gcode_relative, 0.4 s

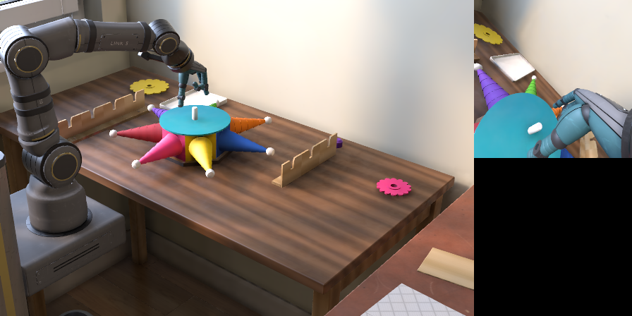R 429 -84 145, 4 1 -100, 100 0 4, 55, tips 13 -8 104, 13 83 106, 5 36 63. Base. Camera -764 -1234 844, 68 57 -46, 65 -76 1

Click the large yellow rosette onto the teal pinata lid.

G91 G1 X29.9 Y56.9 Z-14.3 A3.3 B0.4 C0.5 S30.2
M100 (thumb) -0.3 12.5 -11.4
M100 (index) 0.1 -8.7 -9.0
